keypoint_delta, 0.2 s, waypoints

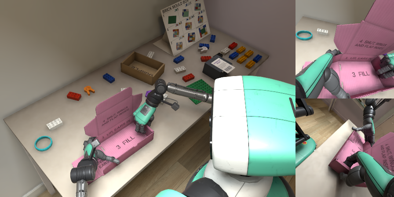R 35 915 671, 3 100 6, -69 6 -72, 4, tips 17 37 123, 23 56 123, 6 55 122, -10 43 54, -22 42 51. L -118 894 550, 63 61 49, 71 -19 -68, 96, tips 6 32 108, 24 -128 109, 4 -130 108, -12 -131 104, -31 -125 83. Base. Camera 945, 4 73 69, 100 -5 0

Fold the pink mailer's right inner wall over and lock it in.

R497514502502501494508500500t503531484i498488495m499488494r500499502l500500500 L476495479500504473524506483t495499500i498498499m500500500r500499499l500501501 B500500500
